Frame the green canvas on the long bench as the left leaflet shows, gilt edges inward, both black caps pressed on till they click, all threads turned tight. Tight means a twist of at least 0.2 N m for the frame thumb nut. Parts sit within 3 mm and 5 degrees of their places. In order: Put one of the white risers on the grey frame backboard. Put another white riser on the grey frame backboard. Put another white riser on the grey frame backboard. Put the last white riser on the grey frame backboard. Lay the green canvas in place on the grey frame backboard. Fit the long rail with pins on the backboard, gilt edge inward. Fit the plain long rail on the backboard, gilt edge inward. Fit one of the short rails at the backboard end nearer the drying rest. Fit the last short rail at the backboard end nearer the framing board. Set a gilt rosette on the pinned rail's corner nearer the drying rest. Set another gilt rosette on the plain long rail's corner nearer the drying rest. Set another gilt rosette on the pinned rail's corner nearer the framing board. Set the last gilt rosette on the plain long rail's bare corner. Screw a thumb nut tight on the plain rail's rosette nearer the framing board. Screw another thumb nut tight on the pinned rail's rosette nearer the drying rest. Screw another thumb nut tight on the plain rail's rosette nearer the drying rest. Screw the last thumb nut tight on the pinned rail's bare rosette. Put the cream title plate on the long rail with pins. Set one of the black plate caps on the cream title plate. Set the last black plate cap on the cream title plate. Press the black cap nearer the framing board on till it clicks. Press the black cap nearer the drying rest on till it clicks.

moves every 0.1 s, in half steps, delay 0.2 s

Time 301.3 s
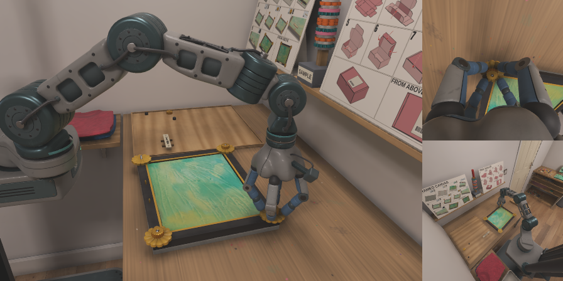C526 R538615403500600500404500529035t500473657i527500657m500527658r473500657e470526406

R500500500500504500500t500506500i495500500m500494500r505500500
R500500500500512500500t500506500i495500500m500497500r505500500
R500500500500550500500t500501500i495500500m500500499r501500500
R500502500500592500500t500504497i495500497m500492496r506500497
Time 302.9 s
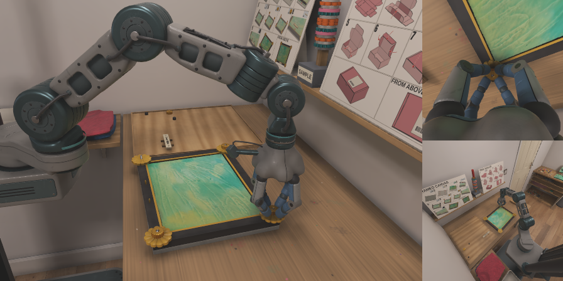C526 R538615403500600500589500545019t500481657i519500657m500519657r480500657e472521410

R499498497499620502500e502498505
R498498499499620502500
R498498499500618500500
R498498499500620500500
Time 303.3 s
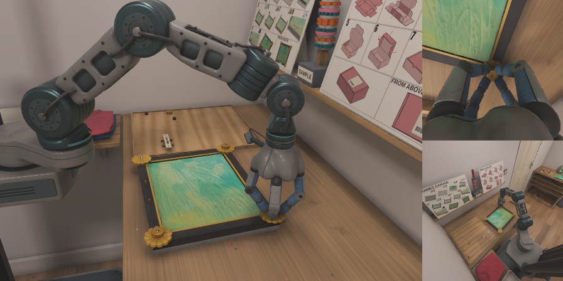C526 R538615403500600500592500462020t500481657i519500657m500519657r480500657e472520412

R498498499500620500500
R498498499500618500500
R498498499500618500500
R498498499500620500500
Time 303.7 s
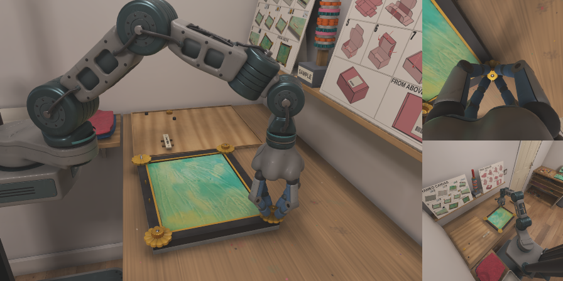C526 R538615403500600500531500405019t500481657i519500657m500519657r480500657e473519414

R498498499500620500500
R498498499500618500500e501498503
R498498499500618500500
R498498499501620498500
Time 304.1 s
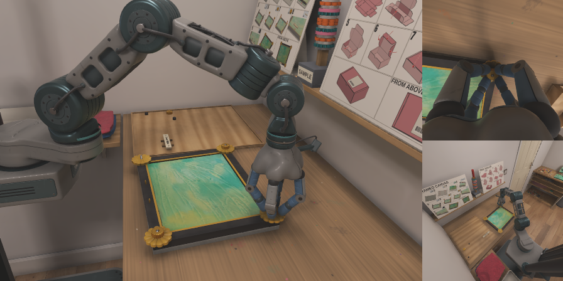C526 R538615403500600500449500414019t500481657i519500657m500519657r480500657e474519416

R500498500500620500500
R500498500500612500500
R500498500500572500500
hold
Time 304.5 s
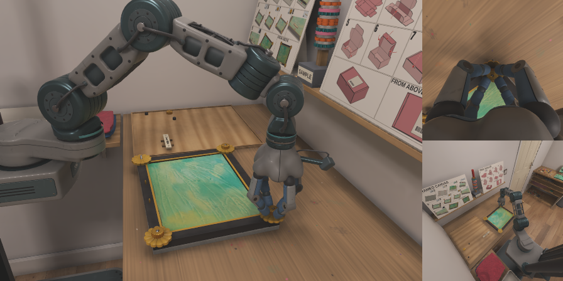C526 R538615403499600500402499482019t500481657i519500657m500519657r480500657e475519418

hold
hold
hold
hold
R500496500
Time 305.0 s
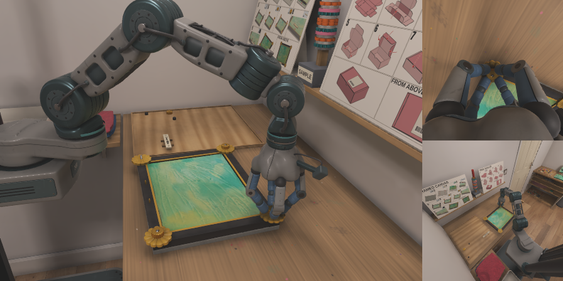C526 R538615403499600500400499503019t500481657i519500657m500519657r480500657e475519418

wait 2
Rt500507497i489500495m500487494r513500494
Rt500499500i499500500m500499500r499500500
R500496500498498499500t500498500i502500500m500502500r498500500
R500496500498488499500t500496500i504500500m500504500r496500500
R499498502500448500500t500494499i506500499m500507499r495500499
R498500499502408501500t500495500i506500500m500506499
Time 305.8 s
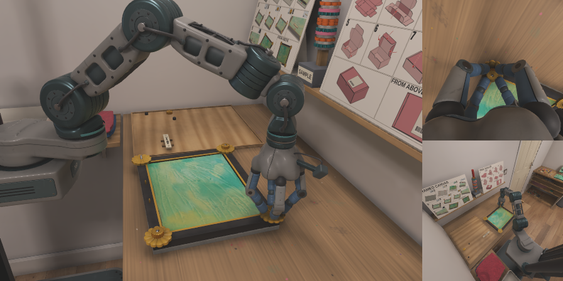C526 R538615403500600500400500502024t500478657i521500657m500522658r477500658e474519419

R498500499500386500500r497500500
R500500500500382500500m500501500
R499500502500382500500
R500500500502382501500
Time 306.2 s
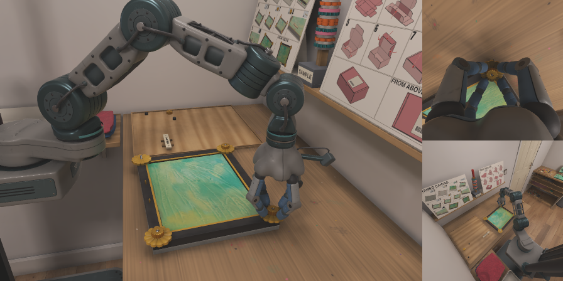C526 R538614403500600500420500441036t500473657i527500657m500528657r473500657e474519417

R500500500502380501500e495504481
R500500500500380500500
R498500499500382500500
R500498500500382500500
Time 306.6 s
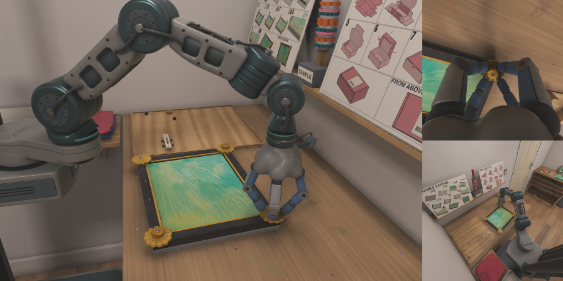C526 R538614403500600500493500400035t500473657i527500657m500527657r473500657e473519415

R502500501502382501500
R500500500502382501500
R500500500500382500500
R500500500500382500500
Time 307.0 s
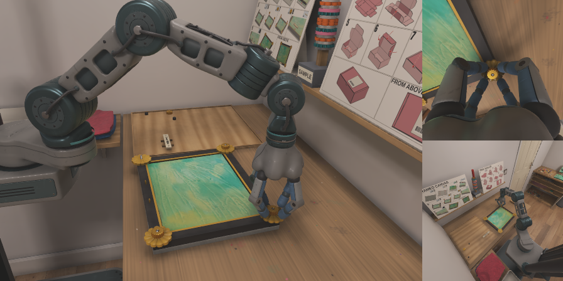C526 R538614403500600500570500429035t500473657i527500657m500527657r473500657e473520413

R500500500500382500500
R500500500500380500500
R500500500500380500500
R500500500500382500500e496510486
